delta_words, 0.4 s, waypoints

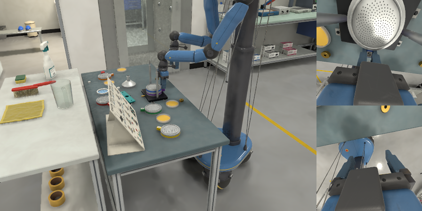R 106 689 1894, 0 100 0, -34 0 94, 93. L 17 764 1673, -1 100 0, -34 0 94, 17. Base. Camera 822, -1 48 88, 100 2 0

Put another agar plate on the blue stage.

R right 1 L right 0 tipaway 0 open 17 B500500500
